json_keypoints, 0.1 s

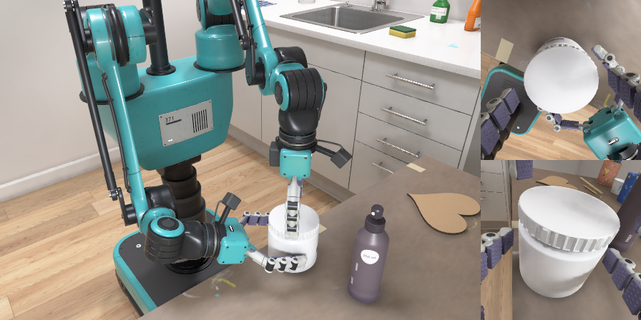R 639 -82 48, 33 90 -28, 94 -34 0, 116. L 639 -78 108, 1 0 -100, 68 -74 1, 116. Camera 1085 -526 608, -69 51 -51, 60 80 -3
{"right": {"points": [599.1, -189.9, 81.3, 574.9, -58.3, 47.6, 702.6, -105.0, 47.8]}, "left": {"points": [637.5, -77.2, 227.6, 684.5, -127.7, 108.2, 592.9, -27.6, 106.9]}}

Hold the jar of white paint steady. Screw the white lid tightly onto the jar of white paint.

{"right": {"points": [590.2, -212.7, 89.5, 565.9, -81.2, 55.8, 693.7, -127.8, 56.1]}, "left": {"points": [617.7, -64.4, 256.4, 680.6, -119.9, 147.0, 588.5, -22.0, 128.6]}}
